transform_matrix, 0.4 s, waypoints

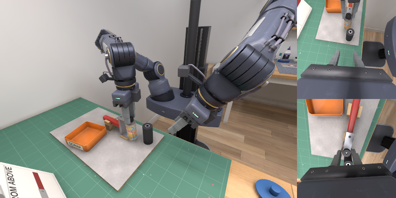R 498 -64 110, 0 0 -100, -98 -21 0, 33. L 497 114 140, -1 -57 -82, -100 0 0, 42. Base. Camera 814 218 396, -76 -47 -45, -51 86 -4
right matrix: 0.213 -0.977 -0.002 0.498 -0.977 -0.213 0.003 -0.064 -0.003 0.001 -1.000 0.110; gripper: 0.033
left matrix: -0.001 -1.000 -0.005 0.497 -0.820 0.004 -0.572 0.114 0.572 0.004 -0.820 0.140; gripper: 0.042
base: 0.000 0.000 0.000

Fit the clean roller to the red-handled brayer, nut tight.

right matrix: -0.669 -0.743 0.000 0.498 -0.743 0.669 0.002 -0.064 -0.001 0.001 -1.000 0.111
left matrix: -0.001 -1.000 -0.006 0.497 -0.820 0.004 -0.572 0.114 0.572 0.004 -0.820 0.140
